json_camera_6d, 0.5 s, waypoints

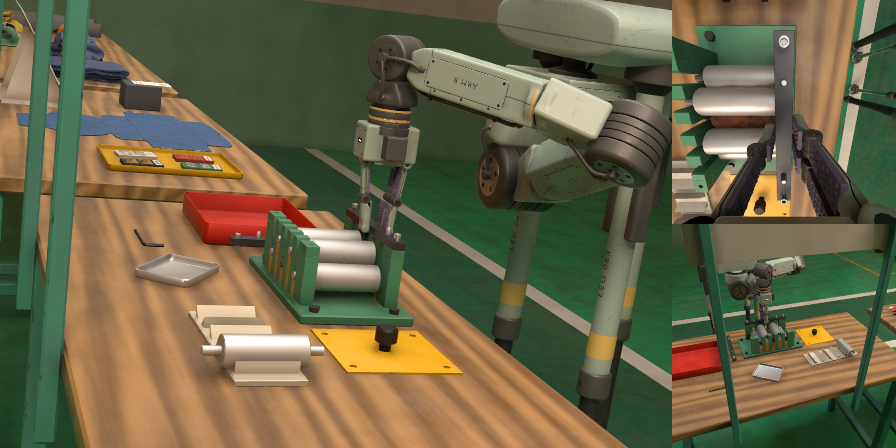R 60 -5 1699, -13 97 21, 94 5 32, 20. Base. Camera 474, 13 -97 -22
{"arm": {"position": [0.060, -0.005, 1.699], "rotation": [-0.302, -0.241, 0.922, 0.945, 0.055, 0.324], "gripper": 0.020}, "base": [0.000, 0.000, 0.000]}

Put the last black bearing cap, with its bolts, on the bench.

{"arm": {"position": [0.061, -0.017, 1.696], "rotation": [-0.305, -0.238, 0.922, 0.944, 0.054, 0.326], "gripper": 0.000}, "base": [0.000, 0.000, 0.000]}
